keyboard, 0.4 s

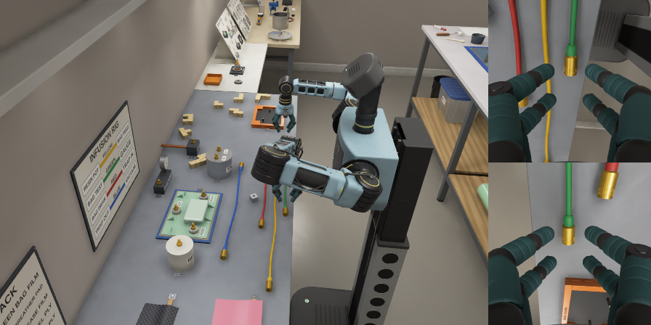R 191 998 1712, 0 100 1, -100 0 3, 30, tips 19 -23 131, 19 23 131, -19 23 131, -19 -23 131. L 161 998 1206, 0 100 -3, 100 0 -2, 30, tips 19 23 131, 19 -23 131, -19 -23 131, -19 23 131. Base. Camera 1986, 0 57 82, 100 0 0

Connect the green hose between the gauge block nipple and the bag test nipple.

R> d1 f1 w1 e1 L> d1 f1 w1
